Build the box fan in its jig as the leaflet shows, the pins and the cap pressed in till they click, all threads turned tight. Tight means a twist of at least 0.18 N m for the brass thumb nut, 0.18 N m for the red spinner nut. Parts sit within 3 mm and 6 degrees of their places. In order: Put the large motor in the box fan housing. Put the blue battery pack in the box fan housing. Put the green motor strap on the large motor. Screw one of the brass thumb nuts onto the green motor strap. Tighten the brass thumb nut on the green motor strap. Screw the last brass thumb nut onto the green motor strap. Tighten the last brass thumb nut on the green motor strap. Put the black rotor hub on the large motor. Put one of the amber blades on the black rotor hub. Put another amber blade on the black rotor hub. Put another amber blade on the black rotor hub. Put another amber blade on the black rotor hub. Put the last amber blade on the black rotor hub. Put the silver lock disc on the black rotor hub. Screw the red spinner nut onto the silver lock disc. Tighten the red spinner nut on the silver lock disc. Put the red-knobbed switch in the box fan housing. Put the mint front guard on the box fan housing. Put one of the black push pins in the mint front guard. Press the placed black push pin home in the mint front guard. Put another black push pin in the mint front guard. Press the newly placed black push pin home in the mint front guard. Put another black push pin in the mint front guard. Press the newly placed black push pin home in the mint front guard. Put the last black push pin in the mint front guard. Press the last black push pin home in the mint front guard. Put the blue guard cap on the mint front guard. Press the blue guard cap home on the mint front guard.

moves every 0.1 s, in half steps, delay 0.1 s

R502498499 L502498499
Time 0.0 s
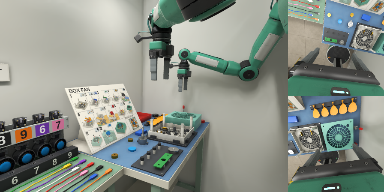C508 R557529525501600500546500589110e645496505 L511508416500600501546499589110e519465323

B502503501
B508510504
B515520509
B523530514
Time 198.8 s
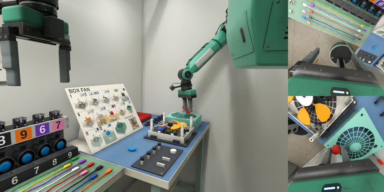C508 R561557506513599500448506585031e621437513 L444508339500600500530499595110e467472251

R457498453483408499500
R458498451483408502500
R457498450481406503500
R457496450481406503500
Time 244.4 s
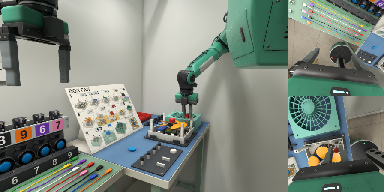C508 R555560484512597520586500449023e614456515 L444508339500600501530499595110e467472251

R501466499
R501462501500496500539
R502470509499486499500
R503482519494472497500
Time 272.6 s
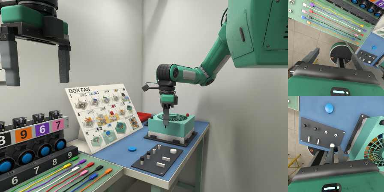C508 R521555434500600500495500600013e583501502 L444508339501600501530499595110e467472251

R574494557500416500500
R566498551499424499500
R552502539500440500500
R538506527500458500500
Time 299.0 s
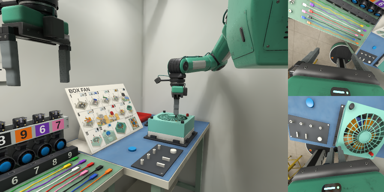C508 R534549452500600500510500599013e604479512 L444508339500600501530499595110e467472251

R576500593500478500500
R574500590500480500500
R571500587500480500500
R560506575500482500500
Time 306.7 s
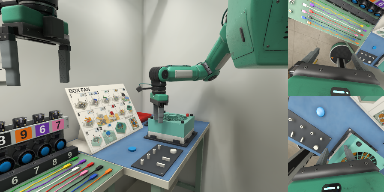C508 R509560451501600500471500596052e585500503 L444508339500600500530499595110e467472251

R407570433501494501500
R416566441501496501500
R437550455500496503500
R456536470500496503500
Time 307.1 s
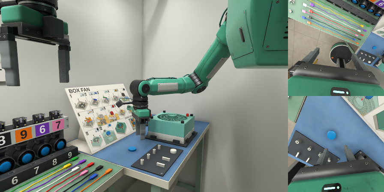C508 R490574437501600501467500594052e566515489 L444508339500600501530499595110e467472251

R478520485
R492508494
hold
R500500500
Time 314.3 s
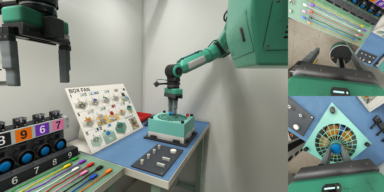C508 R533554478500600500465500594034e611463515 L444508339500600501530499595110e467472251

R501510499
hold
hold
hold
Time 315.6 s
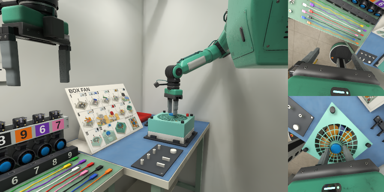C508 R533554478500600500465500594045e611464515 L444508339500600500530499595110e467472251

hold
R501498499
R500500500500500500460
R501498499500500500460
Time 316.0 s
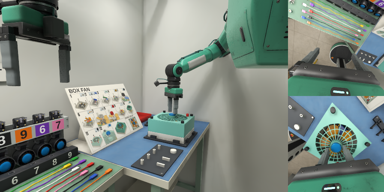C508 R533553478500600500465500594043e611462515 L444508339500600501530499595110e467472251

R501498499500500500467
hold
hold
R501504499
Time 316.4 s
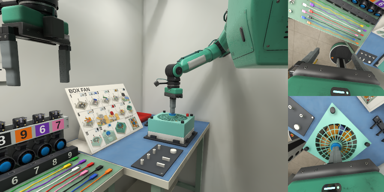C508 R533553478500600500465500594000e611463515 L444508339500600501530499595110e467472251

R501510499
R501516499
R501518499
R503526497
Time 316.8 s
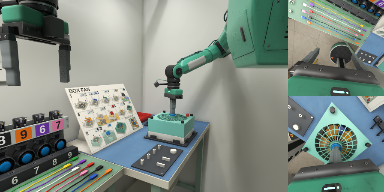C508 R533554478500600500465500594000e611463515 L444508339500600501530499595110e467472251

R503532497
R503532497
hold
hold
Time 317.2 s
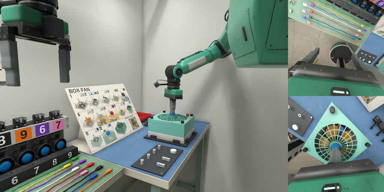C508 R533555478500600501465499594000e610464515 L444508339500600501530499595110e467472251

R503514497
R503496497
R503486497
R500474494
R496454487
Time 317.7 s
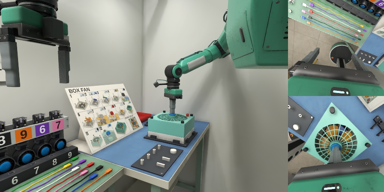C508 R533554478500600500465500594000e611463515 L443508340501600500530499595110e467472251

R485438478500500500540
R468436459500500500540
R452444444500500500540
R440462428500500500538
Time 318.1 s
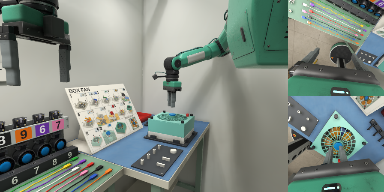C508 R530543473500600500465500594032e609464515 L444508339500600501530499595110e467472251

R432478419
R432490416
R438494426
R453498443
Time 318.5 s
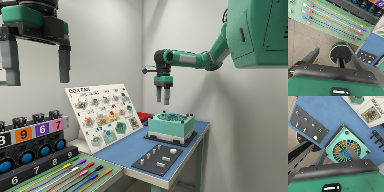C508 R516538458500600499465501594070e593485511 L444508339500600500530499595110e467472251

R469498460
R484498477
R495500488
hold
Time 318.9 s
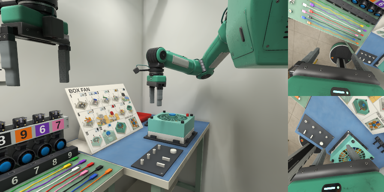C508 R508538449500600500465500594070e581495506 L444508339500600501530499595110e467472251

hold
hold
hold
hold
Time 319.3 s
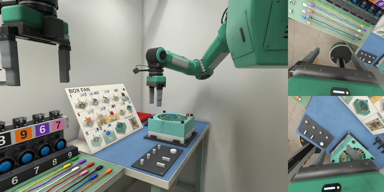C508 R508538449500600500465500594070e580495506 L444508339500600501530499595110e467472251

hold
hold
hold
hold
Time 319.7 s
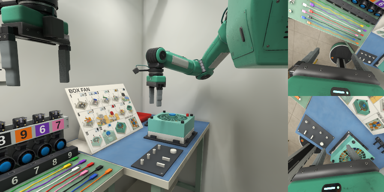C508 R508538449500600499465500594070e580495506 L444508339500600501530499595110e467472251

done
